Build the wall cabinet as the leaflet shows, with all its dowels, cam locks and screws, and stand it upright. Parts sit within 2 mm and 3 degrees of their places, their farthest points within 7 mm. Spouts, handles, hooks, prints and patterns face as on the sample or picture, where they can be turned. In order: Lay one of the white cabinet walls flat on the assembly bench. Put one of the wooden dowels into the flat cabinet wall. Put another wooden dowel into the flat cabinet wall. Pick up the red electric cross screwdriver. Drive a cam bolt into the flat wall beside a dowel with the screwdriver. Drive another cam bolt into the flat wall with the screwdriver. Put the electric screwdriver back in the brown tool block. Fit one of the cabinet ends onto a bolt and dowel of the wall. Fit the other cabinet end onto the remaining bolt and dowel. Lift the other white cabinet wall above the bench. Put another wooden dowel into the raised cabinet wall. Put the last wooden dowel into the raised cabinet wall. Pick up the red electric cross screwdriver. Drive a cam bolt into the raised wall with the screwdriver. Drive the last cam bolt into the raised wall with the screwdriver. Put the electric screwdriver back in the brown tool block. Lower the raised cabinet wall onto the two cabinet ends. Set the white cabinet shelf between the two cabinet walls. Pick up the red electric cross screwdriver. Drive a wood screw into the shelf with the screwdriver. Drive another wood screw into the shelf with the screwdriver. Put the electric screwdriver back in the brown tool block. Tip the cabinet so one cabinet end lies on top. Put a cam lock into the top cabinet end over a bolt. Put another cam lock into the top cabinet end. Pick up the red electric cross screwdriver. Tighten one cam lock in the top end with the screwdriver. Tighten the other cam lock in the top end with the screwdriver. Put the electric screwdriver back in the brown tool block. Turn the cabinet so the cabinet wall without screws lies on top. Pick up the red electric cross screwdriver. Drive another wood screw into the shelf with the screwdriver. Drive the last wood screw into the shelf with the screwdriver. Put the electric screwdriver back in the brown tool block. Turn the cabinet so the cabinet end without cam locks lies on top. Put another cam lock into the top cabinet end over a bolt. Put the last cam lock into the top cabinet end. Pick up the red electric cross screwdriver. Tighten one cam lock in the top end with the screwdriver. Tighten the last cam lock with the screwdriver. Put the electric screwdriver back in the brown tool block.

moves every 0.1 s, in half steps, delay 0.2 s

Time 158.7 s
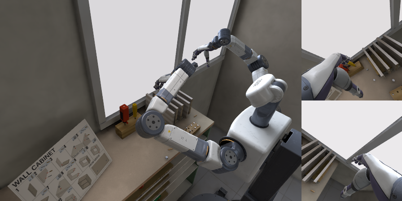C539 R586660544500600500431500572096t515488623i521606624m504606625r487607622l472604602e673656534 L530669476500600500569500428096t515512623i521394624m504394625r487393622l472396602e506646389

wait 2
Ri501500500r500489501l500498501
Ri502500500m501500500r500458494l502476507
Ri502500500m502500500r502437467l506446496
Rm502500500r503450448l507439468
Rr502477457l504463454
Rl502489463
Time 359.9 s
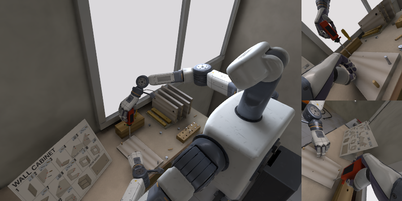C539 R478707461498600498428497431036t512523624i521573625m505575625r487569621l472571609e574644481 L492749418490590542521543412002t515461624i524444625m506444625r490459566l479461559e480686302

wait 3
R497500503
hold
R497502503
Lt499518504
hold
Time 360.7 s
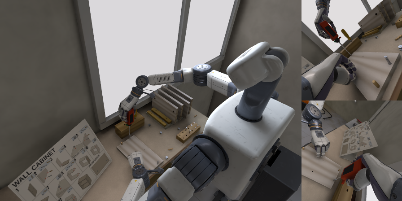C539 R478707461498600498428497431036t512523624i521573625m505575625r487569621l472571609e574644480 L492749418490590542521543412002t515461624i524444625m506444625r490459566l479461559e480686302

hold
R497502503
hold
hold
R498502501 Lt499519503
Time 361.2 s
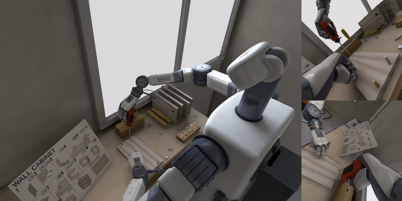C539 R478708461498600498428497431036t512523624i521573625m505575625r487569621l472571609e574645480 L492749418490590542521543412001t515460624i524444625m506444625r490459566l479461559e480686302

hold
hold
hold
Lt498520502
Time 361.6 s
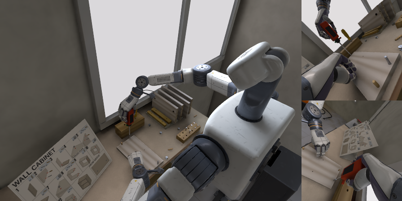C539 R478708461498600498428497431036t513523624i521573625m505575625r487569621l472571609e574645480 L492749418490590542521543412001t515460624i524444625m506444625r490459566l479461559e480686302

hold
hold
hold
R498496501
R498494501
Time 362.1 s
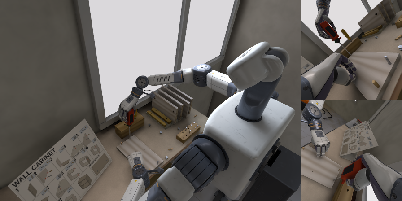C539 R478708461498600498428497431036t513523624i522573625m505575625r487569621l472571609e574645480 L492750418490590542521543412002t515461623i524444625m506444625r490459566l479461559e480686302

R498494504
R500496503t503533488 Lt499519504
R500498503
Lt499518504
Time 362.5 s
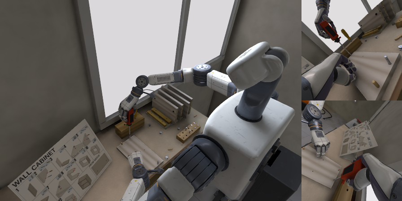C539 R478707461498600498428497431036t513523624i521573625m505575625r487569621l472571609e574645480 L492750418490590542521543412002t515461623i524444625m506444625r490459566l479461559e480686302

R498500501
hold
hold
hold
R500502500
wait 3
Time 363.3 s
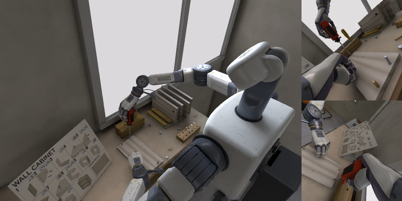C539 R479707461498600498428497431036t512523624i521573625m505575625r487569621l472571609e574645481 L492749418490590542521543412002t515461624i524444625m506444625r490459566l479461559e480686302

R497500500
R497502500
Lt499518504
hold
Re498490501
R497502503 Lt499518503
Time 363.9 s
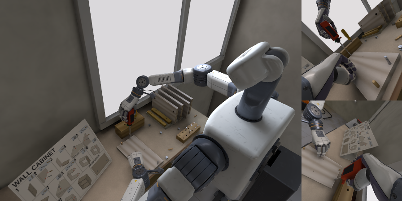C539 R479708461498600498428497431036t512523624i521573625m505575625r487569621l472571609e574645481 L492749418490590542521543412001t515461624i524444625m506444625r490459566l479461559e480686302

hold
hold
hold
Lt499519503
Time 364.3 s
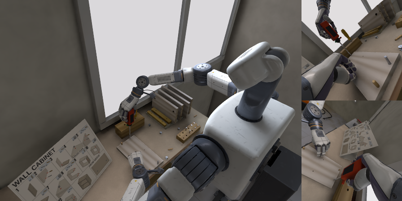C539 R479708461498600498428497431036t512523624i521573625m505575625r487569621l472571609e574644481 L492749418490590542521543412001t515460624i524444625m506444625r490459566l479461559e480686302

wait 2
R498498501
R498494501
R497494503
R493496504
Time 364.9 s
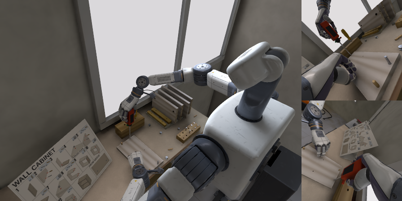C539 R479708461498600497428496431036t512523624i521573625m505575625r487569621l472571609e574644481 L492749418490590542521543412001t515461624i524444625m506444625r490459566l479461559e480686302

hold
Lt499519503
hold
hold
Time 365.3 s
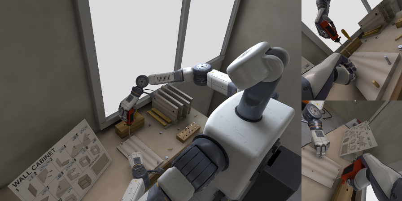C539 R478707461498600498428497431036t512523624i521573625m505575625r487569621l472571609e574644480 L492749418490590542521543412001t515461624i524444625m506444625r490459566l479461559e480686302

R498500501
R497500500
R497502500 Lt499519504
Lt499518504
hold
R497500503
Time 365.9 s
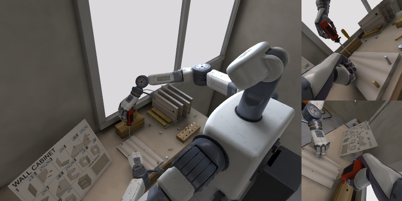C539 R478708461498600498428497431036t512523624i521573625m505575625r487569621l472571609e574644480 L492749418490590542521543412002t515461624i524444625m506444625r490459566l479461559e480686302

R497502503
hold
R497502500
hold
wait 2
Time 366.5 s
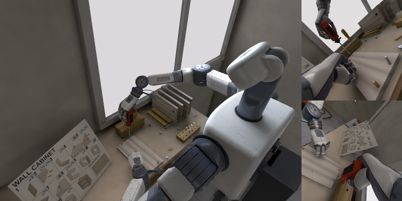C539 R478708461498600498428497431036t512523624i521573625m505575625r487569621l472571609e573644480 L492749418490590542521543412001t515461624i524444625m506444625r490459566l479461559e480686302

R498500501
hold
hold
Lt498519503
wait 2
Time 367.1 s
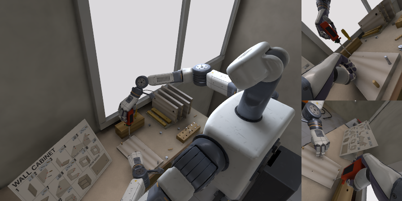C539 R478708461498600498428497431036t512523624i521573625m505575625r487569621l472571609e573644480 L492749418490590542521543412001t515461624i524444625m506444625r490459566l479461559e480686302

R498502501
hold
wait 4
R498500501500506500500
R498502501500514500500
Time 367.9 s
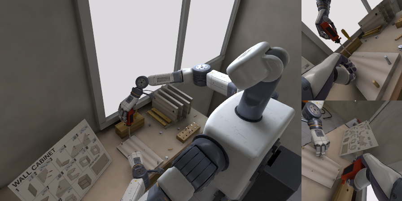C539 R478708461498600498428497431036t512523624i521573625m505575625r487569621l472571609e573644480 L492749418490590542521543412001t515461624i524444625m506444625r490459566l479461559e480686302

R498502501499524498500
R497500500499534498500
R497500500500540500500 Lt499520503
R499500498500540500500
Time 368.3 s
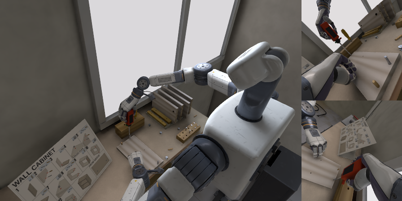C539 R478709461498600498420497440036t512523624i521573625m505575625r487569621l472571609e575644481 L492749418490590542521543412001t515461624i524444625m506444625r490459566l479461559e480686302

R499498498500540500500e502454509
R497498500500538500500
R497498500500526500500
Lt499519504
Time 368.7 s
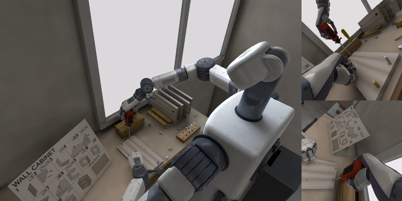C539 R478709461497600499407497463036t512523624i521573625m505575625r487569621l472571609e577638484 L492749418490590542521543412002t515461624i524444625m506444625r490459566l479461559e480686302

hold
Lt499518504
Rt505533489m500487497
hold
R498498501
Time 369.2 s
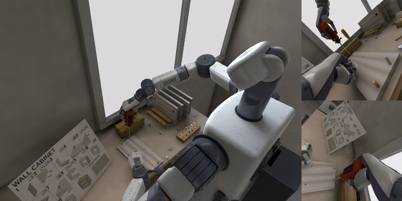C539 R478709461497600499404497471036t512523624i521573625m505575625r487569621l472571609e577633484 L492749418490590542521543412001t515461624i524444625m506444625r490459566l479461559e480685302

R497496503499498498500
R498496504499486498500
R498498504500470500500
R498500504500462500500
R497500503500460500500
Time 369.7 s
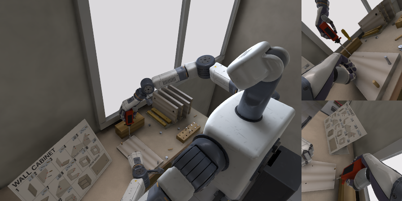C539 R478708461497600499406497465036t512523624i521573625m505575625r487569621l472571609e577634484 L492749418490590542521543412001t515460624i524444625m506444625r490459566l479461559e480685302

R497500503499458498500 Lt499519503
R498502501500460500500
R497502500498474501500
R498502501500492500500
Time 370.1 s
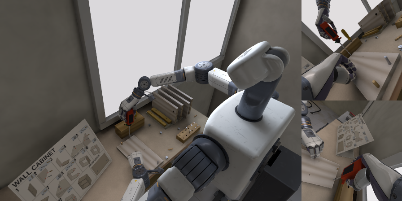C539 R478708461498600498419497441036t512523624i521573625m505575625r487569621l472571609e576642482 L492749418490590542521543412001t515461624i524444625m506444625r490459566l479461559e480685302

R498502501500514500500e506484508 Lt498520503
R498502501500530500500
R498500501500540500500
R497498500500542500500
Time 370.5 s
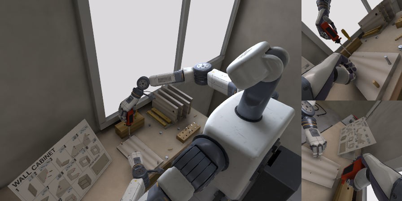C539 R478709461497600498420497440036t512523624i521573625m505575625r487569621l472571609e575643481 L492749418490590542521543412001t515461624i524444625m506444625r490459566l479461559e480686302

R497498500500540500500
R499500498500538500500
R498500501499526498500
hold
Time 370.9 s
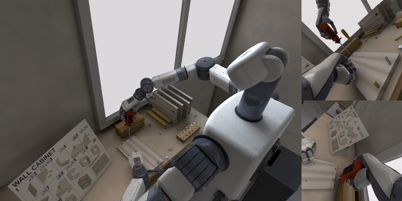C539 R478709461497600499407497464036t512523624i521573625m505575625r487569621l472571609e577637484 L492749418490590542521543412002t515461624i524444625m506444625r490459566l479461559e480686302

hold
hold
R497498497
R499496496500498500500e500490500
R499496496500484500500e503508500
